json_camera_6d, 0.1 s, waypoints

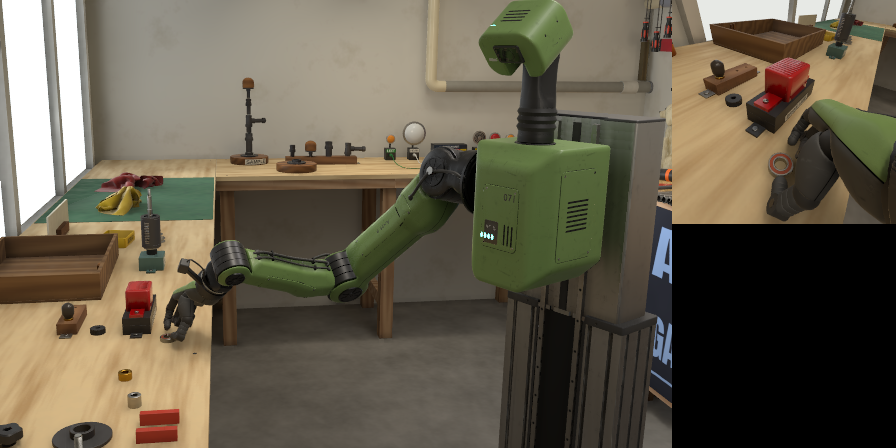R -335 224 1505, -41 91 2, -41 -20 89, 29, tips 15 17 108, 16 77 109, 7 44 73, -10 40 65. Base. Camera 565, 1 -97 -22
{"arm": {"position": [-0.335, 0.224, 1.505], "rotation": [-0.811, -0.361, -0.460, -0.412, -0.205, 0.888], "gripper": 0.029, "thumb": [0.015, 0.017, 0.108], "index": [0.016, 0.077, 0.109], "middle": [0.007, 0.044, 0.073], "ring": [-0.010, 0.040, 0.065]}, "base": [0.000, 0.000, 0.000]}

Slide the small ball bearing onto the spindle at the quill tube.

{"arm": {"position": [-0.339, 0.233, 1.504], "rotation": [-0.799, -0.357, -0.484, -0.439, -0.203, 0.875], "gripper": 0.024, "thumb": [0.016, 0.021, 0.107], "index": [0.017, 0.073, 0.108], "middle": [0.007, 0.044, 0.070], "ring": [-0.010, 0.040, 0.062]}, "base": [0.000, 0.000, 0.000]}
